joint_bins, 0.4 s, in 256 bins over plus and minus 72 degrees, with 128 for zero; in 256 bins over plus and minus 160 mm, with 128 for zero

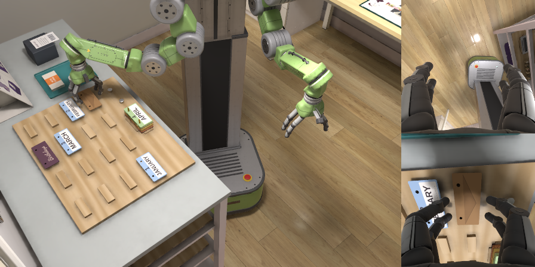R joints 104 -24 67 66 126 141 -93, -8 -556 54, 1 1 -100, -41 91 1, 68, tips 18 -42 146, 18 42 147, -18 42 147, -18 -42 147. L joints 7 -43 83 72 59 -147 142, 394 234 99, 0 0 -100, 0 -100 0, 126, tips 18 74 147, 18 -74 147, -18 -74 147, -18 74 147. Torso joints 710. Base. Camera 1338 -324 1285, -64 11 -76, 20 98 -2

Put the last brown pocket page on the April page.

128 130 127 127 129 127 128 138 128 128 128 128 128 128 128 128 128 128 128 128 128 128 128 128 128 128 128 255 128 128 128 128 128 128 128 128 128 128 128 128 128 128 128 128
